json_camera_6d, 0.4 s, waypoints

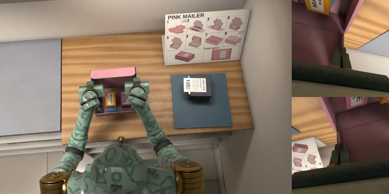R -46 -83 1406, -5 -43 90, -100 6 -3, 2. L -258 -66 1400, -9 -42 90, -99 11 -4, 2. Base. Camera 2306, 1 -31 -95
{"right": {"position": [-0.046, -0.083, 1.406], "rotation": [0.041, 0.900, 0.433, -0.998, 0.060, -0.029], "gripper": 0.002}, "left": {"position": [-0.258, -0.066, 1.400], "rotation": [0.082, 0.899, 0.430, -0.993, 0.110, -0.042], "gripper": 0.002}, "base": [0.000, 0.000, 0.000]}

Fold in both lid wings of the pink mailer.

{"right": {"position": [-0.044, -0.049, 1.417], "rotation": [-0.074, 0.618, 0.782, -0.997, -0.059, -0.048], "gripper": 0.000}, "left": {"position": [-0.253, -0.032, 1.411], "rotation": [0.119, 0.597, 0.793, -0.974, 0.227, -0.025], "gripper": 0.000}, "base": [0.000, 0.000, 0.001]}
